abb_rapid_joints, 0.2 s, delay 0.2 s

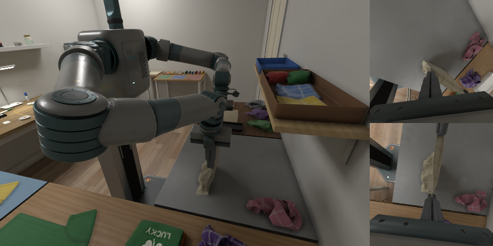R joints 79 55 -96 117 -98 72 -28, 518 -253 930, -1 16 -99, 100 0 -1, 2. L joints 75 24 -91 110 -104 68 131, 518 -39 934, 0 -34 -94, 71 -66 24, 2. Torso joints 792. Camera 591 -769 1377, -27 85 -46, 96 28 -5
T_ROB_R: MoveAbsJ [79.4,55.0,-95.7,116.7,-97.7,72.1,-27.9], vmax, fine, tool0;
T_ROB_R: g_MoveTo 1.8;
T_ROB_L: MoveAbsJ [75.1,24.0,-91.5,109.6,-104.0,67.6,131.0], vmax, fine, tool0;
T_ROB_L: g_MoveTo 1.8;
Set_torso [792.0];

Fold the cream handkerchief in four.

T_ROB_R: MoveAbsJ [76.5,50.7,-95.8,106.6,-98.2,69.5,-33.4], vmax, fine, tool0;
T_ROB_R: g_MoveTo 0.0;
T_ROB_L: MoveAbsJ [72.6,22.3,-91.7,99.5,-103.2,64.9,122.5], vmax, fine, tool0;
T_ROB_L: g_MoveTo 0.0;
